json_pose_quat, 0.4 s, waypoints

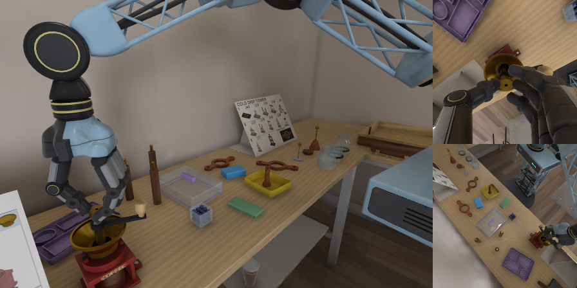R 460 678 204, 0 0 -100, -43 -90 0, 22, tips 0 -21 174, 30 15 176, 0 25 178, -30 15 176. Camera 0 687 467, 79 -51 -34, -54 -84 -1
{"arm": {"position": [0.460, 0.678, 0.204], "rotation": [0.000, 0.975, -0.223, 0.000], "gripper": 0.022, "thumb": [0.000, -0.021, 0.174], "index": [0.030, 0.015, 0.176], "middle": [0.000, 0.025, 0.178], "ring": [-0.030, 0.015, 0.176]}}

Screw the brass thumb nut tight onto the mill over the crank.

{"arm": {"position": [0.459, 0.678, 0.201], "rotation": [-0.002, 0.975, -0.222, -0.001], "gripper": 0.007, "thumb": [0.000, -0.013, 0.172], "middle": [0.000, 0.011, 0.174]}}
